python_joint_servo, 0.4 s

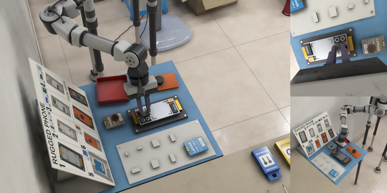R joints 72 79 -92 114 -115 77 44, 753 -110 51, 36 0 -93, -1 -100 0, 16. Torso joints 620. Camera 1444 -333 1126, -56 18 -81, 34 94 -2
arm.servo_j([1.256, 1.375, -1.606, 1.990, -2.011, 1.348, 0.763])
arm.gripper.move(0.016)
torso.move(0.620)

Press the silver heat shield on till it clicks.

arm.servo_j([1.255, 1.360, -1.628, 1.980, -2.032, 1.333, 0.761])
